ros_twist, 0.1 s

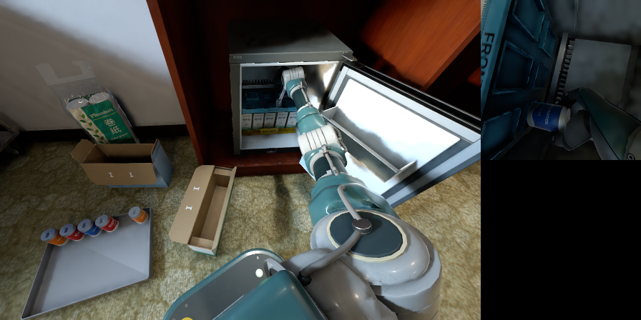R 692 -676 391, 20 -82 -54, 97 23 1, 46, tips 14 17 125, 24 79 126, 6 77 125, -10 43 56, -22 42 51. Base. Head -32 52. Camera 116 -43 830, 52 -32 -79, -53 -85 0

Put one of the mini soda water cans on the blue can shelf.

twist: {linear: {x: 0.004, y: -0.007, z: -0.008}, angular: {x: 0.10, y: 0.03, z: 0.00}}
gripper: {position: 0.031}
thumb: {thumb_x: 0.002, thumb_y: 0.015, thumb_z: -0.001}
index: {index_x: -0.002, index_y: -0.014, index_z: 0.000}
middle: {middle_x: 0.002, middle_y: -0.010, middle_z: 0.000}
ring: {ring_x: 0.000, ring_y: 0.000, ring_z: 0.000}
little: {little_x: 0.000, little_y: 0.000, little_z: 0.000}
cmd_vel: {linear: {x: 0.000, y: 0.000}, angular: {z: 0.00}}
head: {pan: 0.00, tilt: 0.00}
